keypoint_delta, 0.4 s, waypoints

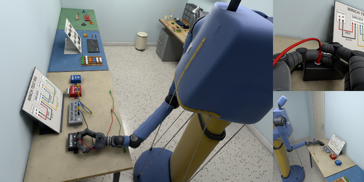R -243 953 601, -100 2 -5, -5 -16 99, 3, tips 0 -12 156, 15 13 160, -15 14 161. Base. Camera 1017, 9 64 76, 99 -13 0

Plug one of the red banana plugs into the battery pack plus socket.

R501502500500502489499499510t500492502i500504500m500504499 B500500500
